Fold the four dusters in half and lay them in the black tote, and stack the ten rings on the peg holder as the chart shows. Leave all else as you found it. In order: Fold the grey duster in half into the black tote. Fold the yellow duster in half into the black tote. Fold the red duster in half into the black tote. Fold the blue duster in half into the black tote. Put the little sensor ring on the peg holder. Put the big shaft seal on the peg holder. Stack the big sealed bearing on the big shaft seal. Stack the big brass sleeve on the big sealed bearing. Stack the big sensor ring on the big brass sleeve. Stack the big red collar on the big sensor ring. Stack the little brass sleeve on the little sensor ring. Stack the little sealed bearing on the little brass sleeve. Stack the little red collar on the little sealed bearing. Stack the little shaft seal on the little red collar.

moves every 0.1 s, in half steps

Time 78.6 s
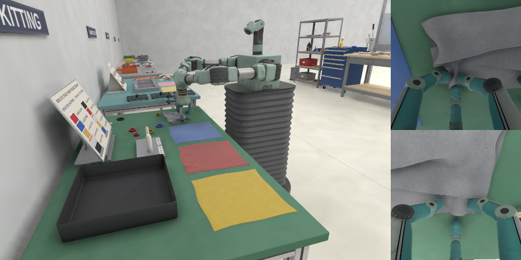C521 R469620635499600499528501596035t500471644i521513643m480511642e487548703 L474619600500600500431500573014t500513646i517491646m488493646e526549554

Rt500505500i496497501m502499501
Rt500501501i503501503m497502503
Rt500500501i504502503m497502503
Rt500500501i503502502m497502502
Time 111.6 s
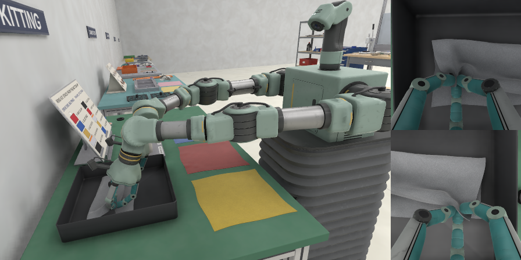C521 R434614431465593492526518595002t500493645i515507643m503503644e507553484 L434615394462592491435480573001t500509644i509495642m493497644e528557400

R507496502
hold
hold
hold
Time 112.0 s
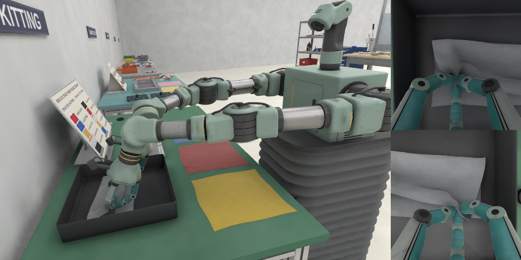C521 R434614431465593492526518595002t500493645i515507643m503503644e507552484 L434615394462592491435480573001t500509644i509495643m493497644e528557400

R507498502 L514496501e502500475
L518498500498500501500e502498445
R508500503 L523498499e509502434
R510500502500500503500 L527500500e508506442
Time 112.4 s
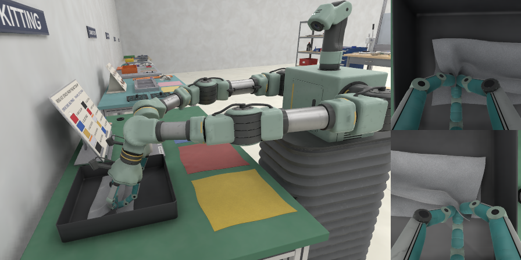C521 R434615431465593492526518595002t500493645i515507643m503503644e507553485 L435615393462592490435481573001t500509644i509495643m493497644e528556391

R513502502 L527500503500500503500e506502452
R514504504500500503500 L527502503
R511500504500500503500 L524498503500500503500
R510500502 L521498503500500503500
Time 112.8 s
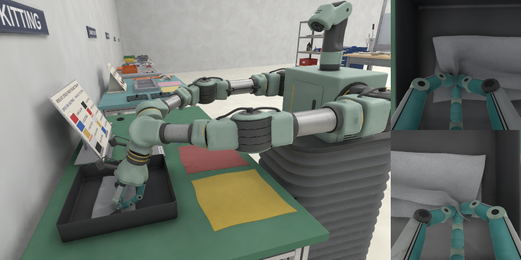C521 R436616431463593492525519595002t500493645i515507643m503503644e506553488 L439616394460591490435480573001t500509644i509495643m493497644e530555380

R508502503498500501500 L518500503
R507500502498500501500 L515500502
R505500503
hold
